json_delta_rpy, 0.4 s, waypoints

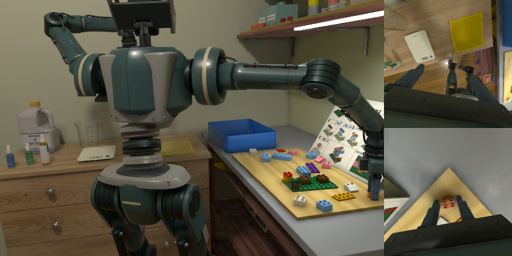R 127 -705 24, -1 0 -100, -100 3 1, 41. L 380 260 402, 0 0 -100, 0 -100 0, 110. Base. Camera -897 -471 465, 92 32 -23, 32 -95 -4

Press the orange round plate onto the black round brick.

{"right": {"position": {"x": -0.1, "y": 0.0, "z": 0.0}, "grip": 0.01}, "base": {"forward": -0.1, "left": -0.1, "turn_left": 0.0}}
